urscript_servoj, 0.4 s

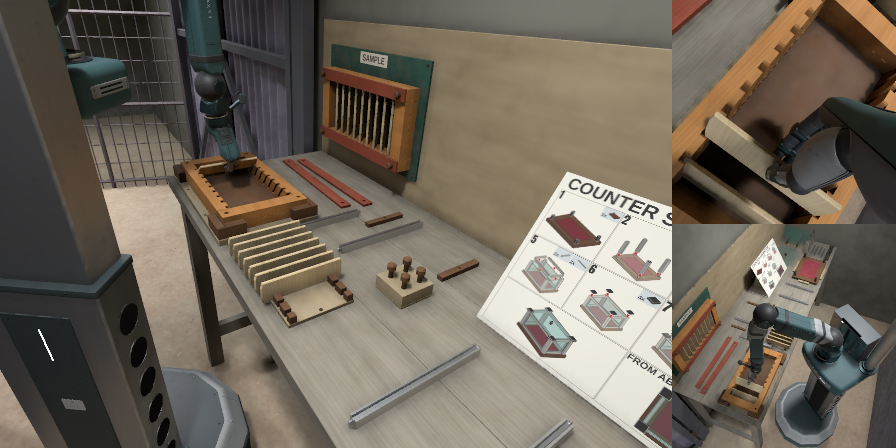R joints 30 55 124 -5 116, 416 -181 69, 58 29 -76, -61 -47 -64, 2, tips 15 38 124, 21 55 126, 4 55 125. Torso joints 870. Base. Camera -636 -565 482, 87 5 -49, 8 -100 3
servoj([0.5286, 0.9555, 2.1620, -0.0862, 2.0322])
rq_move(249)
set_thumb([0.015, 0.038, 0.124])
set_index([0.021, 0.055, 0.126])
set_middle([0.004, 0.055, 0.125])
set_torso([0.870])
set_base([0.000, 0.000, 0.0000])

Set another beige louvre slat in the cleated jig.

servoj([0.5046, 0.9901, 2.1309, -0.0900, 2.0570])
rq_move(254)
set_thumb([0.017, 0.050, 0.120])
set_index([0.020, 0.046, 0.122])
set_middle([0.004, 0.052, 0.124])
set_base([0.000, 0.000, 0.0004])
